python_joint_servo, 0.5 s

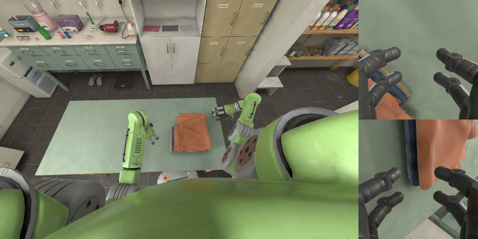R joints 44 10 36 33 84 -132 -74, 452 -354 103, 12 67 -73, 14 72 69, 41, tips 18 -29 147, 18 28 147, -18 29 146, -18 -29 147. L joints -15 -33 53 84 132 132 6, 374 119 132, 0 0 -100, 77 63 0, 44, tips 18 30 147, 18 -30 147, -18 -30 146, -18 30 146. Torso joints 844. Base. Head -12 63. Camera 94 -14 871, 44 -9 -89, -20 -98 0
right.servo_j([0.762, 0.180, 0.634, 0.582, 1.467, -2.296, -1.286])
right.gripper.move(0.041)
right.move_thumb(0.018, -0.029, 0.147)
right.move_index(0.018, 0.028, 0.147)
right.move_middle(-0.018, 0.029, 0.146)
right.move_ring(-0.018, -0.029, 0.147)
left.servo_j([-0.261, -0.582, 0.929, 1.470, 2.302, 2.296, 0.107])
left.gripper.move(0.044)
left.move_thumb(0.018, 0.030, 0.147)
left.move_index(0.018, -0.030, 0.147)
left.move_middle(-0.018, -0.030, 0.146)
left.move_ring(-0.018, 0.030, 0.146)
torso.move(0.844)
base.move(0.000, 0.000, 0.000)
head.move(-0.202, 1.098)

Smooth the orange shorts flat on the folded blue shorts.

right.servo_j([0.786, 0.137, 0.651, 0.594, 1.489, -2.313, -1.304])
right.gripper.move(0.064)
right.move_thumb(0.018, -0.042, 0.147)
right.move_index(0.018, 0.043, 0.147)
right.move_middle(-0.018, 0.043, 0.146)
right.move_ring(-0.018, -0.042, 0.147)
left.servo_j([-0.262, -0.582, 0.930, 1.470, 2.298, 2.297, 0.109])
left.move_index(0.018, -0.031, 0.147)
